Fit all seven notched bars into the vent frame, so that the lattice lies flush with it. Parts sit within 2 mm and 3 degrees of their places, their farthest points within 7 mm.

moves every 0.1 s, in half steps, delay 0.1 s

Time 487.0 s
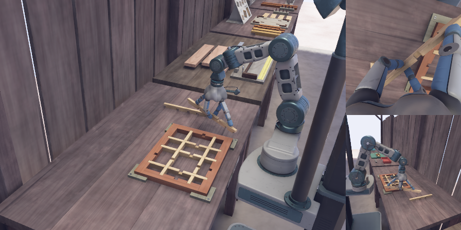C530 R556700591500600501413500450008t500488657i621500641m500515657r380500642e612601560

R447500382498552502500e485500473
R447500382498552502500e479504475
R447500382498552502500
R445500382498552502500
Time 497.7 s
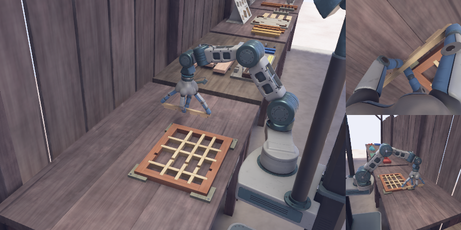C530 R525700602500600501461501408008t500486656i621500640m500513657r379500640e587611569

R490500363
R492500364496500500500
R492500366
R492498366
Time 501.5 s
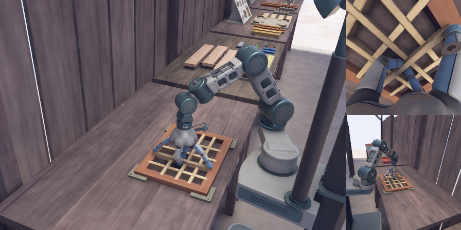C530 R520713523499600498461498408008t500486656i621500640m500513657r380500641e579610543

hold
R502502500500500502500
hold
R500500500
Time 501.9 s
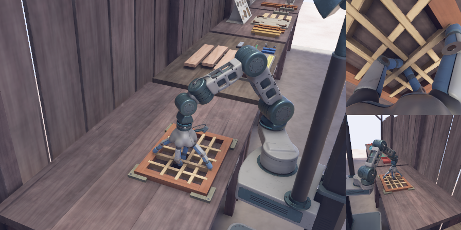C530 R520714523499600497461497408008t500486656i621500640m500513657r380500641e579610543

R500502500
R500506500
R500510500
R500512502
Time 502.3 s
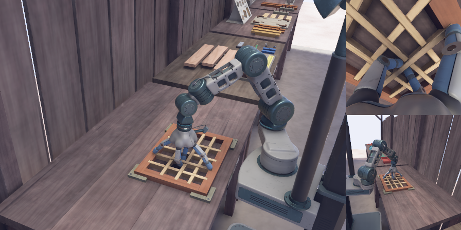C530 R520714523499600497461497408008t500486656i621500640m500513657r380500641e579610543

R500512502
R502512502
R502514502
hold
R502514502
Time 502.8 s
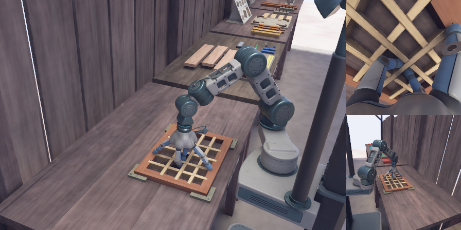C530 R520716523499600497461497408008t500486656i621500640m500513657r380500640e578610543

hold
Rt500518489m500471480r507500505
R502510502t500510495i496500503m500485491r503500503
R502504502t500500501i499500500m500499500r500500501
R502500500t500498500i500500501m500502500r501500500
R502500500t500496500i500500501m500504500r499500499
R498492500t500489499i501500500m500511499
R490478498t500485500i501500499m500516499r501500501
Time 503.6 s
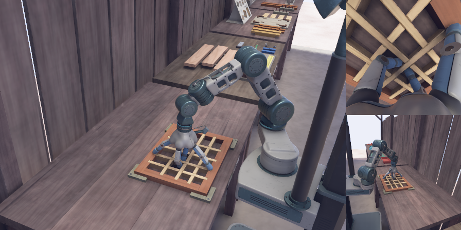C530 R520715523499600498461497408019t500480656i622500640m500518657r379500640e578610543

R474452493498500508500t500490501i502500498m500512500r498500499
R461424486495500520500t500496501m500506500
R453400484491500530500e550476512
R445386482488500538500r499500499e556478512
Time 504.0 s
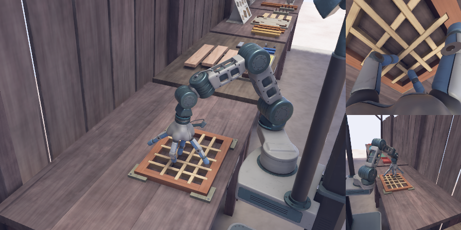C530 R512700521486599494462489408040t500470657i624500638m500530657r377500639e584606544

R441380482488500540500e552480512
R441380480488500542500
R443384482488500540500
R447392484488500538500
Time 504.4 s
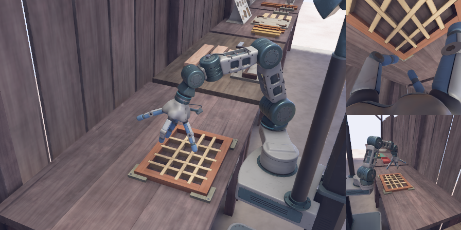C530 R501678517462591487467473410040t500470657i624500638m500530657r376500638e592603546

R455412486491500530500
R468442489495500520500
R482468493498500512500
R494488498
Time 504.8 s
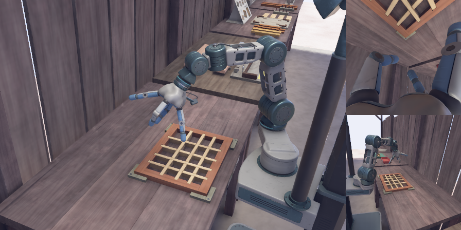C530 R492661514445582482473462411040t500470657i624500638m500530657r376500638e596601547

hold
hold
hold
hold
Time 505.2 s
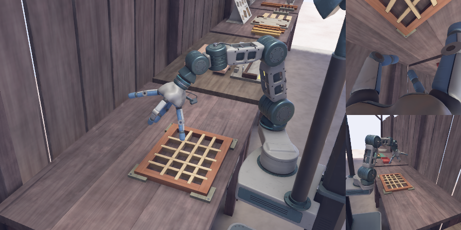C530 R491660514444581482473462411040t500470657i624500638m500530657r376500638e596601548

hold
hold
hold
hold
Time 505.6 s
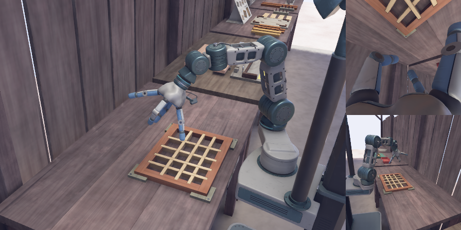C530 R491660514444581482473462411040t500470657i624500638m500530657r376500638e596601548

done
